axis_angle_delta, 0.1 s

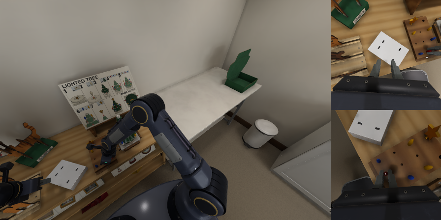R 436 192 38, 10 45 -89, 97 -22 -1, 12. L 392 419 142, 44 -6 -90, -14 -99 0, 28. Base. Camera 46 -31 740, 64 -29 -71, -41 -91 0

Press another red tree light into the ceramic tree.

right position: 0.0 0.0 0.4; rotation: 0.66 -0.75 -0.08 0.1; gripper: 0.0
base: 0.0 0.0 0.0
